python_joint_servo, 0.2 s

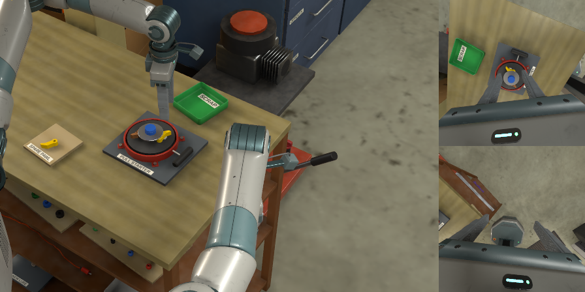R joints 107 13 -88 86 -74 97 -106, 602 12 262, 0 0 -100, 0 -100 0, 128. L joints -28 109 25 109 105 -80 12, 485 521 164, 0 0 -100, -25 -97 0, 56. Torso joints 686. Base. Camera 436 -829 1382, 10 70 -71, 99 -13 1
right.servo_j([1.864, 0.222, -1.538, 1.497, -1.293, 1.686, -1.846])
right.gripper.move(0.128)
left.servo_j([-0.483, 1.904, 0.429, 1.905, 1.825, -1.400, 0.210])
left.gripper.move(0.056)
torso.move(0.686)
base.move(0.000, 0.000, 0.000)

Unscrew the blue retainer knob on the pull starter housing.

right.servo_j([1.864, 0.223, -1.538, 1.496, -1.293, 1.686, -1.847])
left.servo_j([-0.405, 1.754, 0.368, 1.981, 1.701, -1.464, 0.004])
base.move(0.000, 0.000, -0.001)
